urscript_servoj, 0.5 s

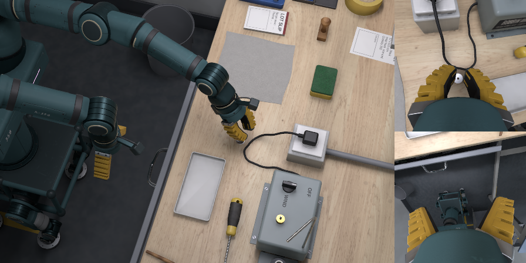R joints -13 24 -9 92 -18 67 12, 558 -198 204, 0 0 -100, 0 -100 0, 87. L joints -9 76 5 29 -22 45 -4, 851 28 68, 53 -19 -82, -32 -95 1, 16. Torso joints 93. Camera 965 -810 1638, -13 45 -88, 96 27 -1
servoj([-0.2310, 0.4219, -0.1599, 1.6034, -0.3094, 1.1685, 0.2124]) # right
rq_move(1) # right
servoj([-0.1530, 1.3319, 0.0927, 0.5015, -0.3892, 0.7929, -0.0727]) # left
rq_move(207) # left
set_torso([0.093])

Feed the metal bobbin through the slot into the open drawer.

servoj([-0.2300, 0.4227, -0.1599, 1.6023, -0.3085, 1.1692, 0.2112]) # right
servoj([-0.1419, 1.4088, 0.1124, 0.4240, -0.3852, 0.7338, -0.1235]) # left
rq_move(213) # left
